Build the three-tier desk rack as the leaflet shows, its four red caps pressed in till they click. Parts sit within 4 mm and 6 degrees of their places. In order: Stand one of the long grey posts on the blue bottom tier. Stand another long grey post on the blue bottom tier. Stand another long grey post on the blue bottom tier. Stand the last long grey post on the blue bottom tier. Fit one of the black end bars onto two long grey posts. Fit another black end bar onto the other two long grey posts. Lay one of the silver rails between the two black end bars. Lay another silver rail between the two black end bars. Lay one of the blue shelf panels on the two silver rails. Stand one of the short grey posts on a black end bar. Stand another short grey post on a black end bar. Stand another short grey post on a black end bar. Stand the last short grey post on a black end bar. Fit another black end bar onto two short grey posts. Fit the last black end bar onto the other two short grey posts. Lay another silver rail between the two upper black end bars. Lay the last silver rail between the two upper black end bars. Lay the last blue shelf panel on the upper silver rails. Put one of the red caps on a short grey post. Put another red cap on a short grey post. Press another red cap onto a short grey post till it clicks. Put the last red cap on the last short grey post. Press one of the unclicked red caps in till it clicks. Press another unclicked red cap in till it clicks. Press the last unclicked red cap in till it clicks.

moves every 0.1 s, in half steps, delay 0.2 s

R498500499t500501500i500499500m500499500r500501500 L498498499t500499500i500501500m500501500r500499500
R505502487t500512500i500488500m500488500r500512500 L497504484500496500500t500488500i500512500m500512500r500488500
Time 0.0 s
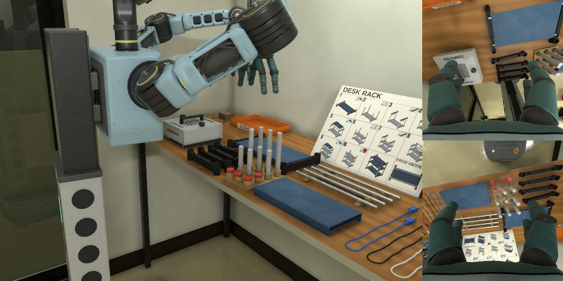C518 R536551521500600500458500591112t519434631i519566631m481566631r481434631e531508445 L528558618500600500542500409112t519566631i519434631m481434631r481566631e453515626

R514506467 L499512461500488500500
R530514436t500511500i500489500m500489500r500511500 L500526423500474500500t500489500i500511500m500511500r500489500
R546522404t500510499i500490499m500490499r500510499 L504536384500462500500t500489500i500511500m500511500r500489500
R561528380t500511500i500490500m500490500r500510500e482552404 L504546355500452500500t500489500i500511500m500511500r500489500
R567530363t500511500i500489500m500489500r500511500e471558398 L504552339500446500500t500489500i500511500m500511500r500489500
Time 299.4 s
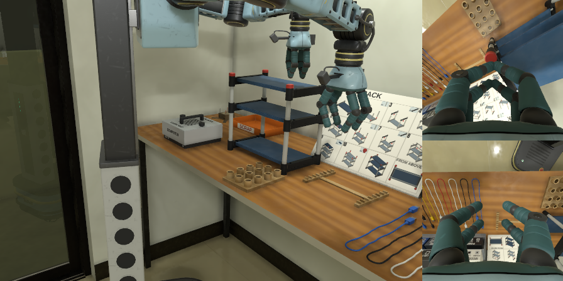C518 R579562464500600500443500582032t519476631i519524631m481524631r481476631e524487415 L571548553501600500494500600000t519507628i519498627m481494629r481504629e526500615

L471500573t500522503i500476504m500479502r500522502
L460500615t500529503i500466504m500469502r500532502
L449502645t500524503i500469504e425492617
L442500664t500512500i500482501m500483501r500518501
L438500669t500503500
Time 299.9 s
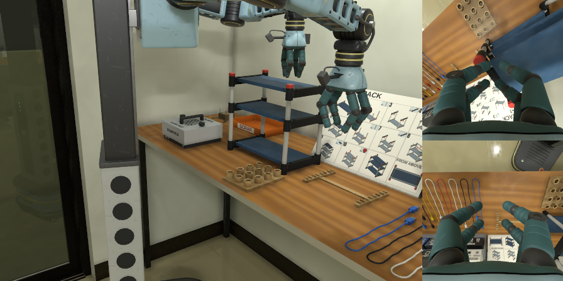C518 R579562464500600500443500582032t519476631i519524631m481524631r481476631e524487415 L568547562501600500494500600025t519524631i519483630m481482630r481517630e521501624

L437500671i500498500r500502500
L437500671t500499500m500501500
L437500673i500501500m500501500r500499500
L437502673
L438500673t500499500
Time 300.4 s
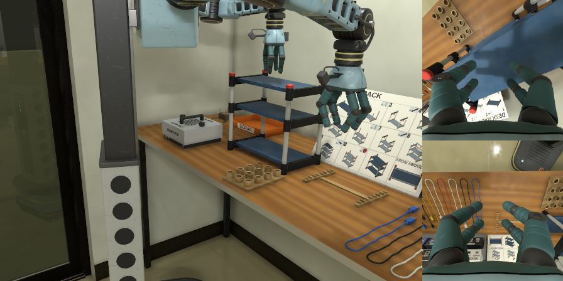C518 R579562464500600500443500582032t519476631i519524631m481524631r481476631e524487415 L557547594502600499494501600054t519535631i519465631m481465631r481535631e500498647

L437500673
L437500671t500499500i500501500m500501500r500499500
L437500671
L439500672
L440498668
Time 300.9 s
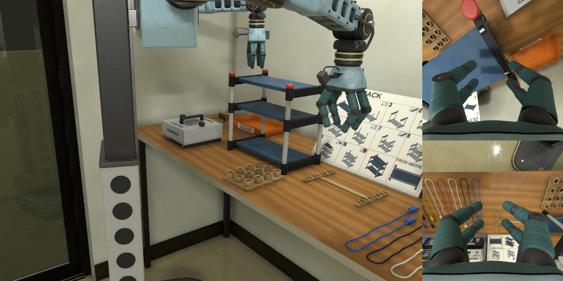C518 R579562464500600500443500582032t519476631i519524631m481524631r481476631e524487415 L545548627501600499494501600052t519534631i519466631m481466631r481534631e473492658

L441500660
L449500639
L459500611
L471498574
L483498541
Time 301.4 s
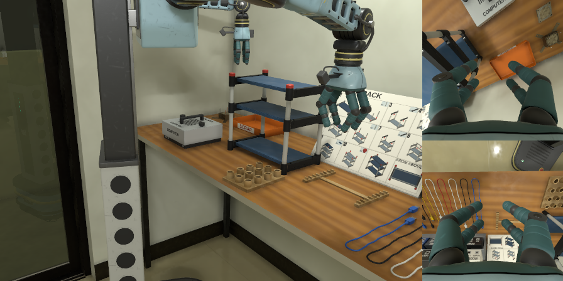C518 R579562464500600500443500582032t519476631i519524631m481524631r481476631e524487415 L534548659501600499494501600051t519534631i519467631m481466631r481534631e456486658

hold
hold
hold
hold
hold
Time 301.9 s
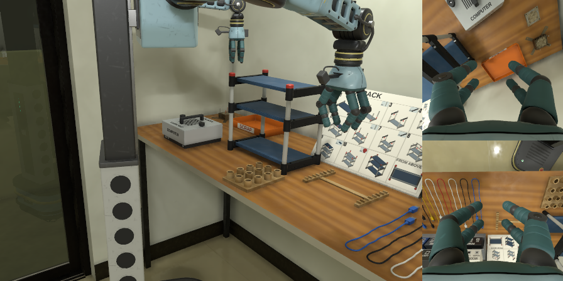C518 R579562464500600500443500582032t519476631i519524631m481524631r481476631e524487415 L530548669501600500494501600051t519534631i519467631m481466631r481534631e454485658

hold
hold
hold
hold
hold
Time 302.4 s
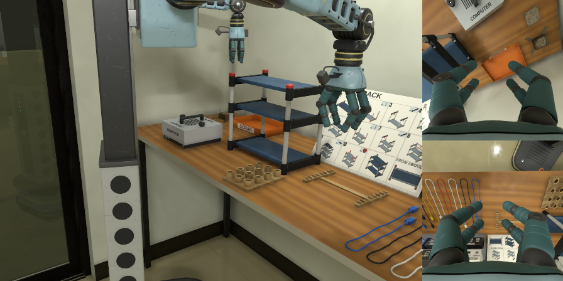C518 R579562464500600500443500582032t519476631i519524631m481524631r481476631e524487415 L530548669501600500494500600051t519534631i519467631m481466631r481534631e454485658

hold
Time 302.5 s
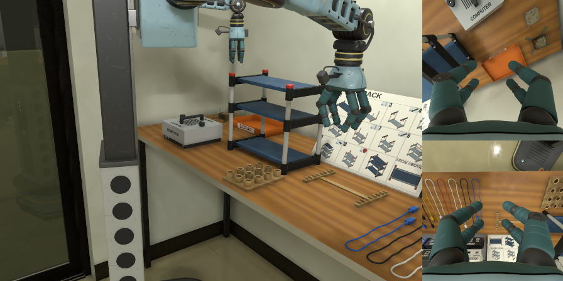C518 R579562464500600500443500582032t519476631i519524631m481524631r481476631e524487415 L530548669501600500494500600051t519534631i519467631m481466631r481534631e454485658

hold
hold
R499500497
hold
hold
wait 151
done
